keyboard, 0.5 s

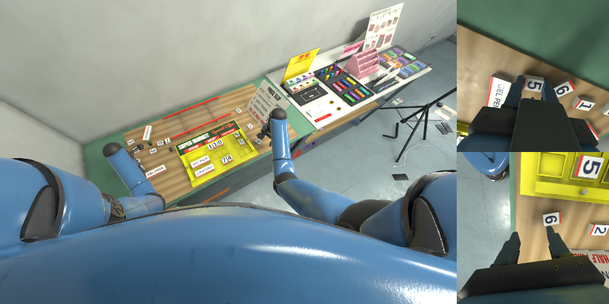R 229 777 461, 0 100 1, -71 0 71, 54. L -502 817 302, 0 100 0, -67 0 74, 39. Base. Camera 1667, 0 90 44, 100 0 0

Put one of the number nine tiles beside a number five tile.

R> a37 f4 w21 L> d46 r37 w18 e1 x9
